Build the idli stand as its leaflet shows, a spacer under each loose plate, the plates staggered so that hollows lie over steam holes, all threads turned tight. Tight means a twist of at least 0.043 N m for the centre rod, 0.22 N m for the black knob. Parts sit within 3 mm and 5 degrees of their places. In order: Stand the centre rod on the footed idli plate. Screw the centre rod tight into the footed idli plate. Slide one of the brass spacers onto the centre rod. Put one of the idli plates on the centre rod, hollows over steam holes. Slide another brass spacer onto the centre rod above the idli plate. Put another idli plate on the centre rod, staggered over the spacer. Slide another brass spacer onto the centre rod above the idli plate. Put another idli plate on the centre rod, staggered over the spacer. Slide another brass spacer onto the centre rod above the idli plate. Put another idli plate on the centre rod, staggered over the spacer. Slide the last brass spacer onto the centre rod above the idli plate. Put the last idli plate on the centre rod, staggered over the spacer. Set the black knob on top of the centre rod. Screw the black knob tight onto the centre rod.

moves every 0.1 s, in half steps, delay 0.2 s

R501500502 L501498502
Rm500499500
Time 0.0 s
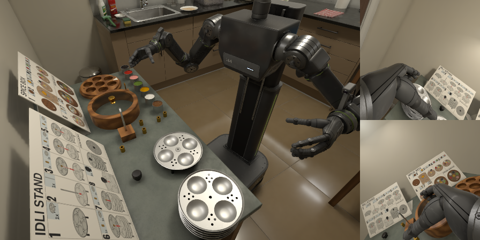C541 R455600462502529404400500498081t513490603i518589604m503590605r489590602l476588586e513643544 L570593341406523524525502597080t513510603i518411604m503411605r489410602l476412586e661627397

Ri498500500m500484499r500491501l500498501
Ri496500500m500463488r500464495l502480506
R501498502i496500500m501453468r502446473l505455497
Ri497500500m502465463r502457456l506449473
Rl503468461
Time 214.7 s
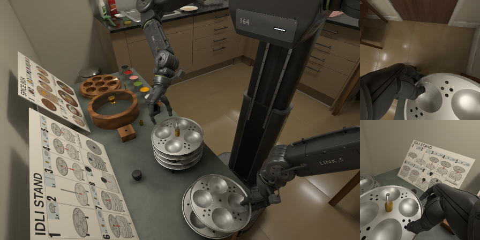C541 R480620390524590464420497440039t512504605i513574605m505537562r491534555l482533550e469551486 L546651323428570504431428505000t513462603i519452604m505452606r491464547l482465543e606547310

R474522565488584500500e522534510 Lt502477487m499520486
R474524565489584502500e523538503
R475526564491582501500
R481524554493570500500e527544498
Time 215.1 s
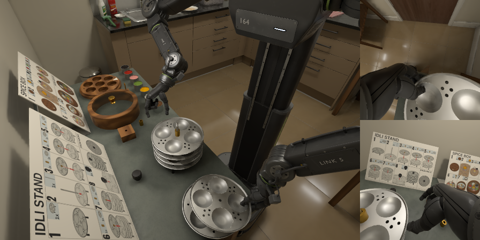C541 R475623400505587452402495481039t512504605i513574605m505537562r491534555l482533550e474556491 L546651323428570504431428505000t513462603i519452604m505452606r491464547l482465543e606547310

R485520542494558501500e545556508
R490518530496546500500e586584530
R490516530496544500500e628604542
R483522541496552500500e682628540
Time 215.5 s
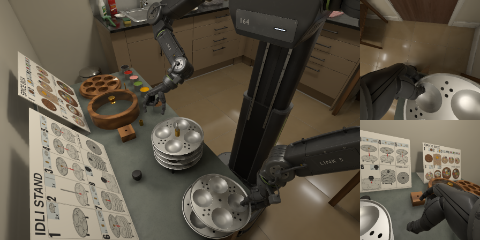C541 R471626407486585449402495518039t512504605i513574605m505537562r491534555l482533550e478562492 L546651323428570504431428505000t512462603i519452604m504452606r491464547l482465543e605547310

R474528558494566501500e719632515 Lt502478488i498512495m499521485
R468538571496576500500e727620482
R469544577496580500500e706598451
R476544568497572499500e664572432
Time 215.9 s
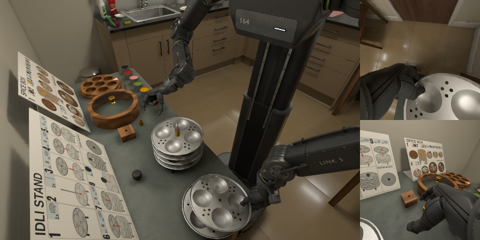C541 R468629411474583451410498545039t512504605i513574605m505537562r491534555l482533550e501580497 L546651323428570504431428505000t512462603i519452604m505452606r491464547l482465543e606547310

R481542554498562501500e622550424
R483538541498548501500e587534431
R484536531498534501500e564524440
R483538522498522501500e547516451
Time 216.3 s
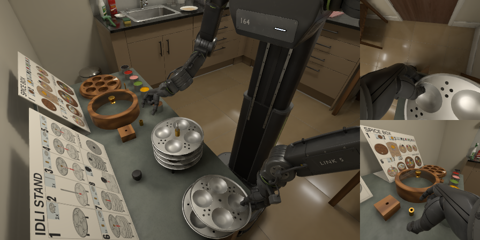C541 R462635422457582462433499574039t512504605i513574605m505537562r491534555l482533550e529593490 L546651323428570504431428505000t512462603i519452604m505452606r491464547l482465543e605547310

R481540516e527512463
R485532509
R491520505
R498508504500500500500
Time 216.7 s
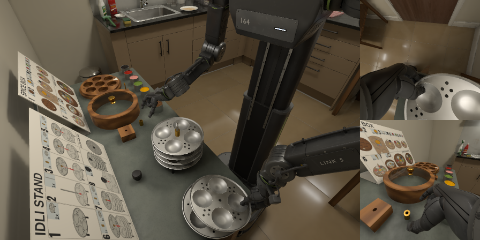C541 R459641425453582467443500582039t512504605i513574605m505537562r491534555l482533550e537596482 L546651323428570504431428505000t512462603i518452604m505452606r491464547l482465543e605547310

hold
hold
R501500502
hold
hold
Lt502479489m498522484
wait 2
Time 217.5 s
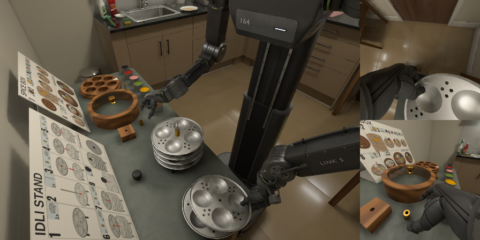C541 R458643425453582467443500582039t512504605i513574605m505537562r491534555l482533550e538597480 L546651323428570504431428505000t512462603i518452604m505452606r491464547l482465543e605547310

Lr500503502
hold
Lr500503502
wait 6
R493512497t500503500i500494501 L502496503501500509500
R487524489 L504494502503500517500
R479534485i500495500 L504492502504500526500
R479538485t500503500i500497500 L505492501503500528500
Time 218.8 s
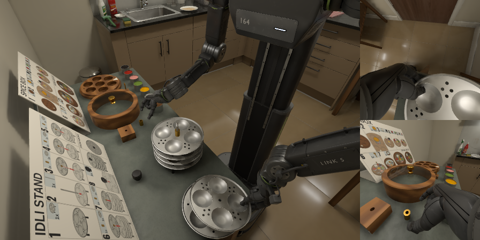C541 R458644425453582467443500582036t512505605i513571606m505537562r491534555l482533550e538597480 L546651323427568504432427505000t512462603i518452604m505452606r491468549l482465543e606547310

R480536486i500496500 L505490501502500531500
R484530489t500503500i500495500 L505488501502502531500
R489522493t500503500i500495500 L505484504502502531500
R492514495t500504500i500494500 L504480502503500528500
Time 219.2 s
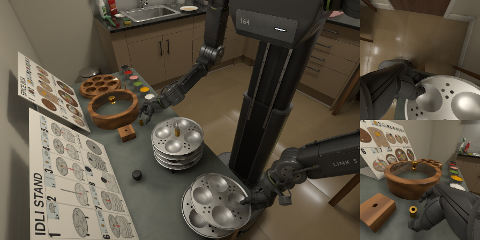C541 R455650422453582467443500582030t512508605i513566606m505537562r491534555l482533550e535598476 L546650323418556505444417503000t512463603i518453604m505453605r491468549l482465543e613549311

Rt500504500i500494500 L504472502502500522500
Rt500504500i500493500 L503466501501500518500
Rt500505500i500493500 L503458501499500514500
R499500503t500505500i500493500 L502454503500500512500
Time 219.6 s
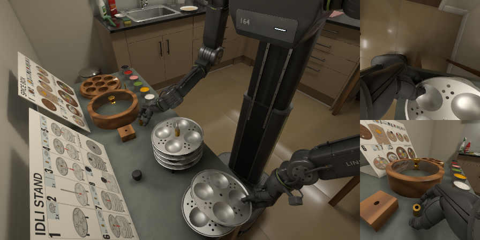C541 R453652421453582467443500582023t512513605i513559606m505537562r491534555l482533550e533598474 L546646323410544506456410503000t512464604i518454603m505453605r491468549l482465543e621550313

Rt500505500i500493500 L501458502
Rt500505500i501493500 L501470502t503475487i499508496
Rt500506500i501493500 L501484502t503474487i499507497m498520486
Rt500506500i501492499
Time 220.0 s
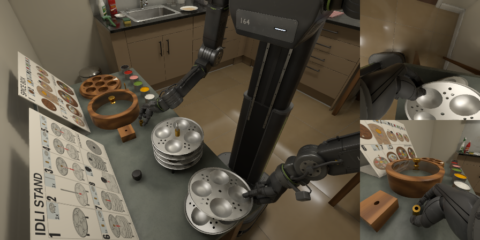C541 R453652421453582467443500582013t512518605i513551606m505537562r491534555l482533550e533598473 L546640323408539506461408503000t511466604i518456603m505454604r491468549l482465543e626548313

Rt500503499i500495498
Rt501507498i502492497m500500499r500500499l500500499 L501498502500500500500
Rt501512496i502489495m500500497r500500497l500500498
Rt502516496i502489495l501500498
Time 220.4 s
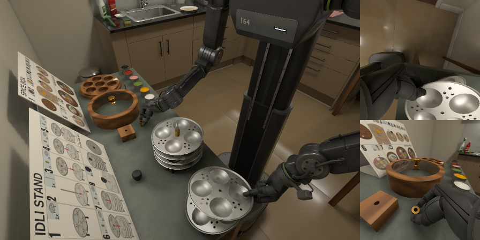C541 R453652421453582467443500582009t512520605i513546606m505537562r491534555l482533550e533598473 L546639323408539506461408503000t511466604i517456603m505454604r491468549l482465543e627546313

Rt502517496i501491496m500500497l501501498
Rt502515497i502491496m500500497r500500498l501501498
R501496502i502492496r500500498
R501492502 Li500506497m498519487
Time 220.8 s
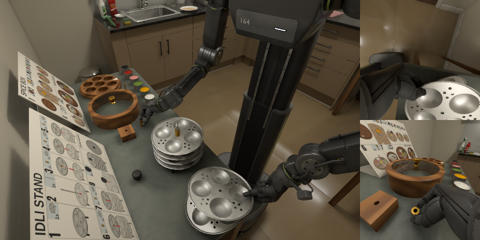C541 R453652421453582467443500582009t512519605i514543605m505537559r491534552l482533547e533598473 L546639323408540506460408502000t511466604i517456603m505454604r491468549l482465543e627546313

R501488502i501492496m500500497r500500498l500500498
R499484503
R499486503
Ri501492496m500501498r500501498l500500498
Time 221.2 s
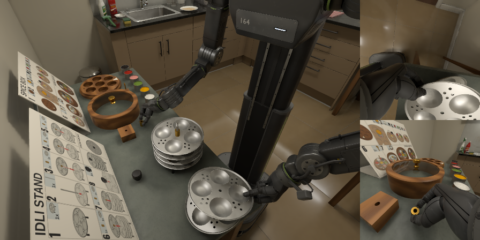C541 R453651421453582467443500582009t512519605i515543606m505537556r492534550l482534545e533598474 L546639323408540506460408502000t512466604i518456603m506454604r491468549l482465543e627546313

Lt503473486
hold
hold
Rt503516496i500492496r500501499l500501500
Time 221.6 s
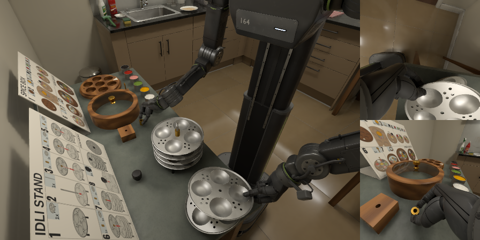C541 R453650421453582467443500582009t512519605i515543606m505538553r492535548l482534543e533598474 L546639323408540506460408502000t512466604i518456603m506454604r491468549l482465543e627546313

hold
hold
hold
hold
Re516502488 Li500505498
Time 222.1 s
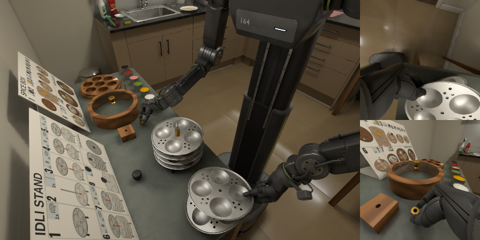C541 R453650421453582467443500582009t513519605i514543605m505538553r492536547l482535543e533598474 L546639323408540506460408502000t512466604i518456603m506454604r491468549l482465543e627546313

Re529504475 Lm498519488
R502496503e533504473 L500490504
R502492503e520502486 L499472505
R502484503e506500499 L497446511
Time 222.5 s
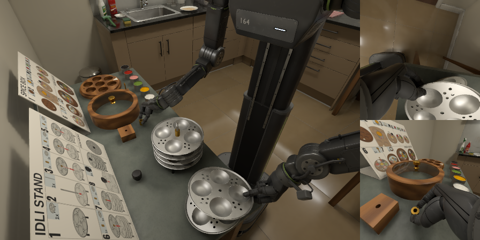C541 R453650421453582467443500582009t513519605i514543605m505538553r492536547l482535543e535599473 L546639323408540506460408502000t512466604i518456603m506453604r491468549l482465543e627546313

R502472503e500500507 L491420520
R502460503 L482402536503500501500
R500448504 L471394552504498500500
R501440502500498500500 L462396569506498499500
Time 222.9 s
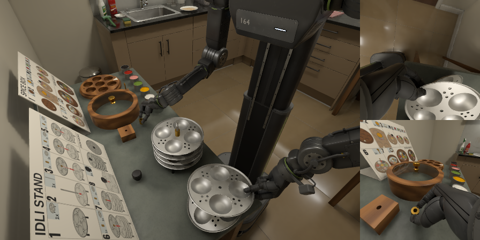C541 R453648421453582467443500582009t513519605i514543605m505538553r492536547l482535543e538599471 L546632324408540506460408502000t511466604i518455603m505453605r491468549l482465543e629543312

R503440501500492500500 L455404581509498499500i499506497
R505444501500484500500 L450414591511498498500m498517489
R507454500500472500500 L445424598511498498500i499508497m499516490
R510462501500464500500e490484562 L442436605510498497500t500475487m499514491
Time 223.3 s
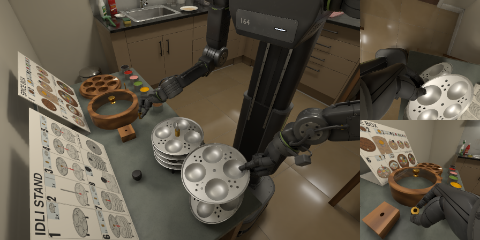C541 R453639421453582467442500581009t513519605i514543605m505538553r492536547l482535543e538599473 L540616333409541506459409499000t513465604i519454603m505455604r491468549l482465543e628538311

R510470501498458501500e488482566 L438448610511498498500
R510474501498456501500e491480563 L438460614511496498500i498509496
R510476501498456501500 L436474615511496498500m499513492
R511474498500456500500 L436488615512496497500
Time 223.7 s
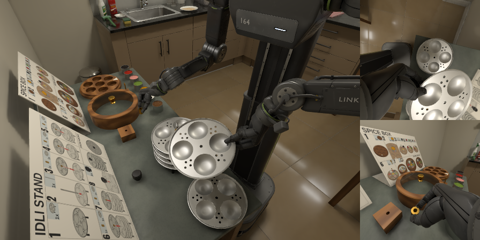C541 R455633421460582459429500570009t514519605i514543605m505538553r492536547l482535543e538597481 L531606349410542507457410494000t513465604i519454604m504456603r491468549l482465543e617539309

R512476497500454500500 L439510609512496497500
R512476497500454500500 L448528596511498498500
R512478497498454501500 L463544571508498498500
R513478499498456501500 L478548546
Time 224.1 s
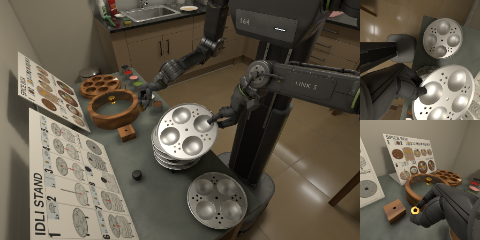C541 R457629420471582451414500551009t514519605i514544605m505538553r492536547l482535543e535593491 L520603367410544508456411487000t515465604i517453603m506456604r491468549l482465543e597545311

R512478497498456501500e447452567 L493546523
R512478497500456500500 L501536509
R512478497500454500500
R512480497500454500500
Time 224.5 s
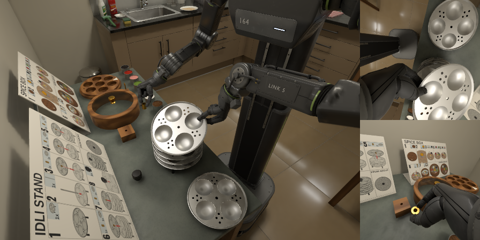C541 R459626420483582445404499529009t514519605i514544606m505538553r492536547l482535543e529587502 L515611376411545508455412483000t515465604i517453603m506456604r491468549l482465543e588553315

R512480497500456500500
R512480497499456498500
R511480496500456500500
R511480496500456500500
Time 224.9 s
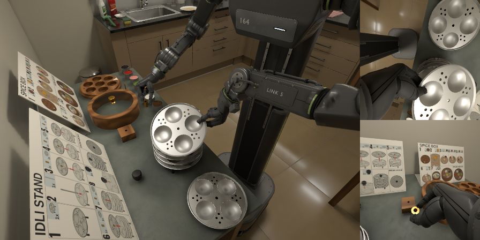C541 R461623419497582443400499504009t514519605i514544606m505538553r492536547l482535543e519578511 L515613376411544508455412483000t515465604i517453603m506456603r491468549l482465543e588554316

R513482495500456500500t500516496i501492496
R513482495500454500500
R513482495500454500500
R513482495499454498500
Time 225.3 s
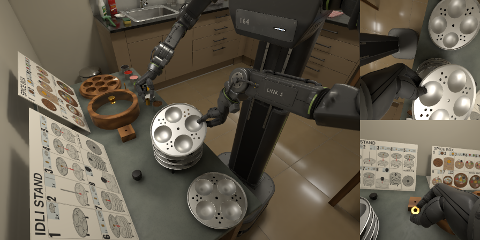C541 R463620418511582444402499480009t514519605i514544606m505538553r492536547l482535543e508567516 L515613376411544508455412483000t515465604i517453603m506456603r491468549l482465543e588554316

R513482495499456498500
R513482495500456500500
R513482495500456500500
R513482495500456500500
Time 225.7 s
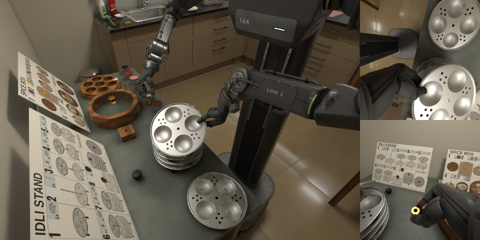C541 R465618417525582448410500457009t512519605i514544606m505538553r492536547l482535543e495554517 L515613376411544508455412483000t515465604i517453603m506456603r491468549l482465543e588554316

R511484496500460500500
R509486499500464500500
R504488502501468502500
R504488502501472502500
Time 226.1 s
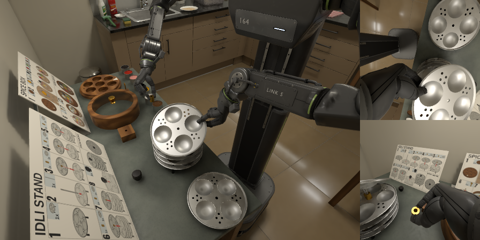C541 R467615416537582456423500436009t512519605i514544606m505538553r492536547l482535543e483541513 L515613376411544508455412483000t515465604i517453603m506456603r491468549l482465543e588554316

R505488501501474502500
R510488497500472500500
R512488493499466498500
R511486491497462499500
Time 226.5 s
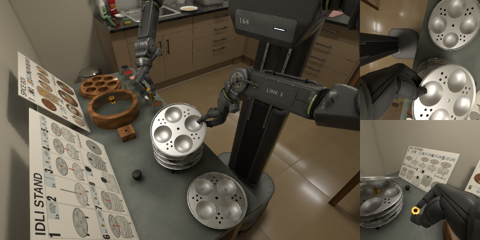C541 R467614417543582463434500425009t512519605i514544606m505538553r492536547l482535543e478535509 L515613376411544508455412483000t515465604i517453603m506456603r491468549l482465543e588554316

R512486493497466499500
R511488496497474499500
R510490497
R506494499500492500500
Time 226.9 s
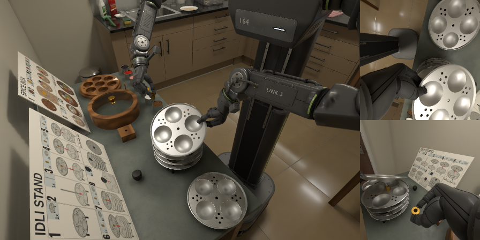C541 R469612416549582471449500414009t512519605i514544606m505538553r492536547l482535543e478537508 L515613376411544508455412483000t515465604i517453603m506456603r491468549l482465543e588554316

Rt503516496i502493496
hold
Rt503516496i502491496
Rt501513497i501488496
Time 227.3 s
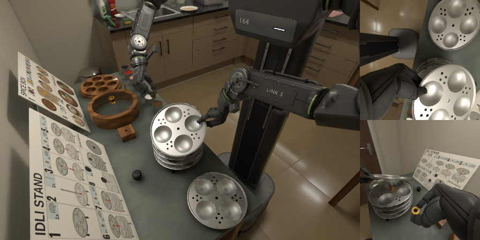C541 R470611416551582474455500411009t512520604i514545606m505538553r492536547l482535543e478538508 L515613376411544508455412483000t515465604i517453603m506456603r491468549l482465543e588554316

hold
Rt501511497i502486495
hold
hold
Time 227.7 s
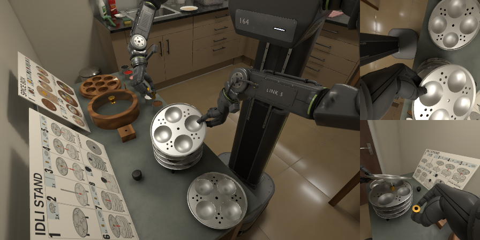C541 R470611416551582474455500410007t514523604i513548606m505538553r492536547l482535543e478538508 L515613376411544508455412483000t515465604i517453603m506456603r491468549l482465543e588554316

hold
hold
R503498498 L504500500
hold
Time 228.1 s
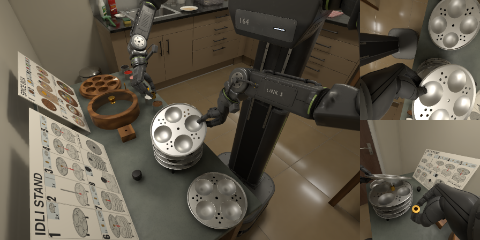C541 R470611416551582474455500410008t514522604i515547606m505538553r492536547l482535543e478538508 L515613376411544508455412483000t515465604i517453603m506456603r491468549l482465543e588554316

hold
hold
L503498498
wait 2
L504498500
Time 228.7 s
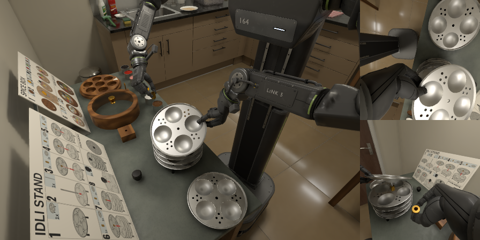C541 R470611415551582474455500410008t514522604i515547606m505538553r492536547l482535543e478538508 L515614376411544508455412483000t515465604i517453603m506456603r491468549l482465543e588554316

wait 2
L504498500495504503500
L504498500487510505500
L504496500482514509500
L504494500478516511500
L503494498478518511500
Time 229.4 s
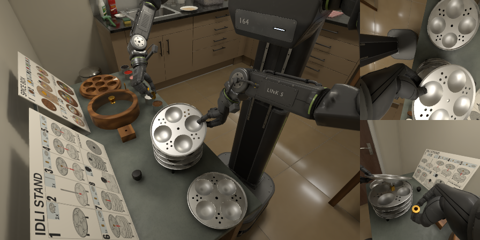C541 R470611415551582474455500410008t514522604i515547606m505538553r492536547l482535543e478538508 L515613376411544509455412486000t515465604i517453603m506456603r491468549l482465543e588554316

L502494499478518511500
L502496499477518509500
L502496499477518509500
L502494499477518512500
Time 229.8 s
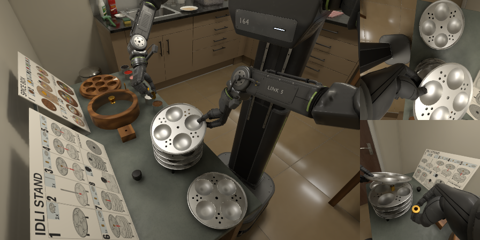C541 R470611415551582474455500410008t514522604i515547606m505538553r492536547l482535543e478538508 L515613376409540513459409501000t515465604i517453603m506456604r491468549l482465543e587553316

L503494501477518512500
L504494500477518512500
L503494498478518511500
L503494498478518511500
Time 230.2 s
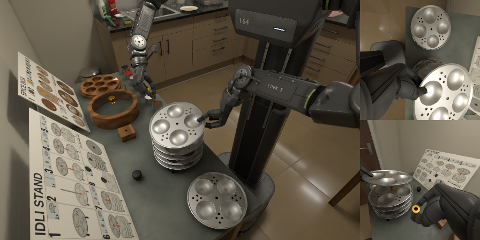C541 R470611415551582474455500410008t514522604i515547606m505538553r492536547l482535543e478538508 L515612376409538517465408516000t515465604i517453603m506456604r491468549l482465543e585553316

L502494499478516511500
L502504499482514509500
L503514501
L504518500
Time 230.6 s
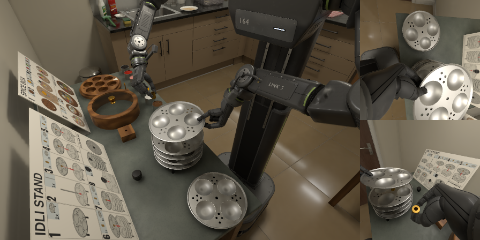C541 R470611415551582474455500410008t514522604i515547606m505538553r492536547l482535543e478538508 L515611376409535521472409531000t515465604i517453603m506456604r491468549l482465543e584552316

hold
hold
hold
hold
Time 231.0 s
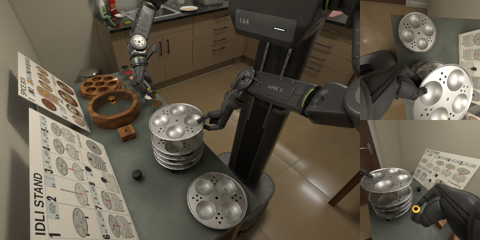C541 R470611415551582474455500410008t514522604i515547606m505538553r492536547l482535543e478538508 L515614376409535523475410536000t515465604i517453603m506456604r491468549l482465543e584553317

hold
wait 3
L500502500501500506500
L498506501502502511500
L500510500502502511500
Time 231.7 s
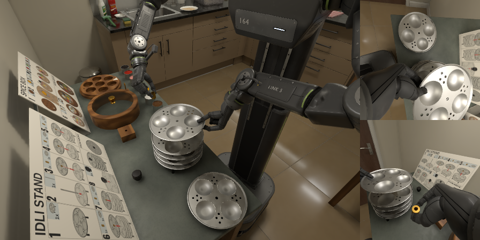C541 R470611415551582474455500410008t514522604i515547606m505538553r492536547l482535543e478538508 L515614376409535523475410536000t515465604i517453603m506456604r491468549l482465543e584553317

L502508499
L503508498
L503508501
L503508501
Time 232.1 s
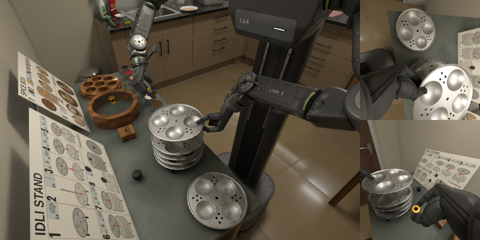C541 R470611415551582474455500410008t514522604i515547606m505538553r492536547l482535543e478538508 L514615376408530524479409535000t515465604i517453603m506456604r491468549l482465543e585555317

L503508501
L504508500
L504508500
L504510500
